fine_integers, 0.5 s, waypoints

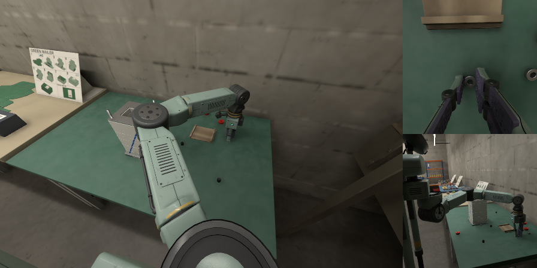R 779 29 18, 0 0 -100, 100 -3 0, 18. Base. Camera 234 23 571, 67 20 -71, 28 -96 0
77938,2870,1848,-22578,-21834,-73,1791,0,0,0

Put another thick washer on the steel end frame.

73730,13574,15621,-22578,-21834,-73,0,-2,25,1
